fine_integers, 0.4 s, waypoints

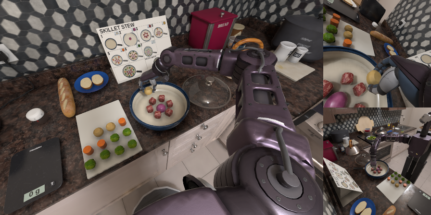R 539 -207 102, 0 1 -100, 65 76 0, 34, tips 13 16 104, 20 63 105, 5 62 105, -9 36 47, -18 35 43. Base. Camera 117 -40 539, 54 -30 -79, -50 -87 0
53915,-20687,10245,-10773,-29443,-56,3435,1279,1559,10449,1990,6268,10535,536,6239,10486,-889,3586,4720,-1832,3488,4327,0,0,0

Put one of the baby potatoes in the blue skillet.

55447,-29375,9294,-10751,-29475,9,1957,1346,2430,10330,1977,5798,10496,532,5908,10416,-906,3606,4687,-1790,3459,4355,0,-1,0
